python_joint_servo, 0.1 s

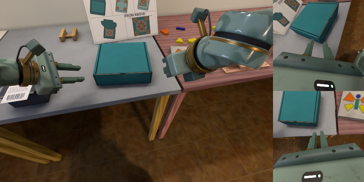R joints 139 40 -113 135 -134 73 62, 504 -102 145, 58 22 -78, 35 -93 0, 13. L joints 130 75 -123 133 -121 30 -14, 523 199 106, 57 -57 -59, -82 -38 -43, 32. Torso joints 184. Base. Head 0 52. Camera 215 0 408, 61 0 -79, 0 -100 0
right.servo_j([2.418, 0.705, -1.977, 2.360, -2.330, 1.268, 1.091])
right.gripper.move(0.013)
left.servo_j([2.266, 1.304, -2.152, 2.314, -2.120, 0.530, -0.242])
left.gripper.move(0.032)
torso.move(0.184)
base.move(0.000, 0.000, 0.000)
head.move(0.002, 0.908)

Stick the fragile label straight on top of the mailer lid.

right.servo_j([2.418, 0.704, -1.976, 2.360, -2.330, 1.269, 1.092])
left.servo_j([2.276, 1.340, -2.164, 2.322, -2.092, 0.521, -0.305])
